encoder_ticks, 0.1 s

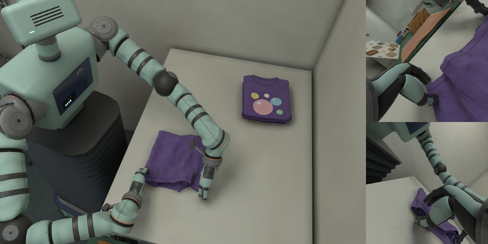R joints 43 56 -45 97 -65 68 76, 422 -112 30, -10 56 -83, -14 81 56, 38, tips 13 14 104, 18 64 105, 3 64 105. L joints 78 9 -39 35 97 -76 -29, 626 -42 13, 0 0 -100, -24 97 0, 36, tips 12 -15 104, 18 -63 105, 3 -64 105. Torso joints 223. Base. Camera 774 -514 1018, -27 55 -79, 90 44 0
2532,2685,1532,3149,1313,2827,2918,38,13,14,104,18,64,105,3,64,105,2936,2151,1607,2448,3150,1185,1723,36,12,-15,104,18,-63,105,3,-64,105,223,0,0,2048

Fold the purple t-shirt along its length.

2533,2685,1532,3148,1313,2828,2918,38,13,14,104,18,64,105,3,65,105,2930,2153,1609,2451,3150,1189,1718,31,13,-19,104,18,-61,105,3,-63,105,222,0,0,2048
